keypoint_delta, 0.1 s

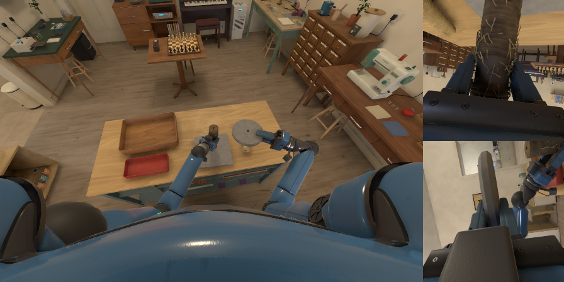R 217 552 359, -94 0 33, 0 100 0, 22. L 10 771 475, 34 58 74, -91 0 41, 56. Base. Camera 961, 0 86 51, 100 0 0

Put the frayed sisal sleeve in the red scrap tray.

R500500499500520500500477500 L500450499509499496491499505 B500500500
